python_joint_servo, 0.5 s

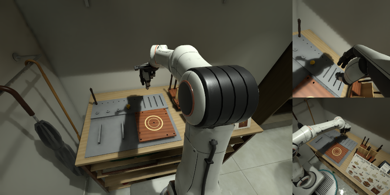R joints 3 10 99 1 41 -30, 690 10 1066, 0 -1 -100, 99 15 0, 28, tips 21 42 177, 33 91 178, 8 91 178, -14 57 94, -31 55 84. Torso joints 495. Base. Camera 23 140 1568, 72 -14 -67, -19 -98 0
arm.servo_j([0.057, 0.177, 1.727, 0.018, 0.713, -0.522])
arm.gripper.move(0.028)
arm.move_thumb(0.021, 0.042, 0.177)
arm.move_index(0.033, 0.091, 0.178)
arm.move_middle(0.008, 0.091, 0.178)
arm.move_ring(-0.014, 0.057, 0.094)
arm.move_little(-0.031, 0.055, 0.084)
torso.move(0.495)
base.move(0.000, 0.000, 0.000)

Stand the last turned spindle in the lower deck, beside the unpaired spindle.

arm.servo_j([-0.144, 0.307, 1.577, -0.106, 0.714, -0.315])
arm.move_thumb(0.021, 0.041, 0.177)
arm.move_little(-0.030, 0.055, 0.084)
